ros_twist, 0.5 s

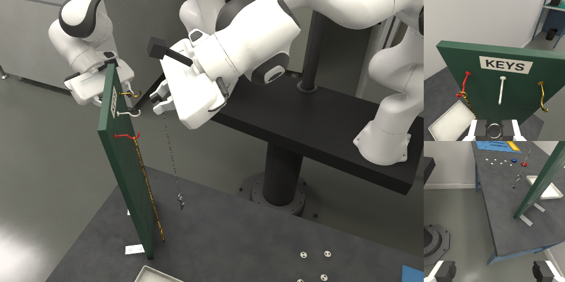R 555 -367 208, 17 83 -53, 98 -9 16, 80. L 715 -47 448, 65 -60 -47, -68 -74 0, 15. Camera 1087 317 877, -57 -38 -73, -52 85 -4

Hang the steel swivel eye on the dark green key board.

right_twist: {linear: {x: 0.000, y: 0.000, z: 0.000}, angular: {x: 0.00, y: 0.00, z: 0.00}}
right_gripper: {position: 0.080}
left_twist: {linear: {x: 0.025, y: -0.038, z: -0.003}, angular: {x: 0.00, y: 0.00, z: 0.00}}
left_gripper: {position: 0.010}
